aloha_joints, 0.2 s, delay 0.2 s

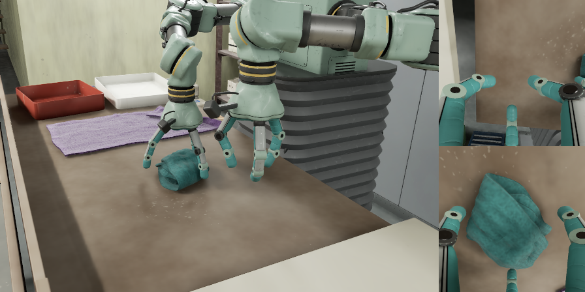R joints 93 -15 -108 61 -104 90 -57, 498 156 35, 0 0 -100, 24 -97 0, 142, tips 0 -82 147, 71 41 146, -71 41 146. L joints 100 66 -95 96 -123 114 -58, 476 427 135, 0 -1 -100, 64 -77 1, 56, tips 0 36 147, 31 -18 146, -31 -18 146. Torso joints 325. Base. Camera 838 1010 440, -42 -83 -37, -89 45 2
[1.737, 1.151, -1.658, 1.672, -2.148, 1.981, -1.004, 0.40, 0.000, 0.036, 0.147, 0.031, -0.018, 0.146, -0.031, -0.018, 0.146, 1.624, -0.255, -1.885, 1.056, -1.824, 1.562, -0.999, 1.00, 0.000, -0.082, 0.147, 0.071, 0.041, 0.146, -0.071, 0.041, 0.146, 0.325, 0.000, 0.000, 0.000]

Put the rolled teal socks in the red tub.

[1.740, 1.152, -1.658, 1.673, -2.148, 1.984, -1.005, 0.40, 0.000, 0.036, 0.146, 0.032, -0.018, 0.146, -0.031, -0.018, 0.146, 1.587, -0.257, -1.897, 1.050, -1.841, 1.534, -0.980, 1.00, 0.000, -0.083, 0.147, 0.071, 0.041, 0.147, -0.071, 0.040, 0.147, 0.324, 0.000, 0.000, 0.000]
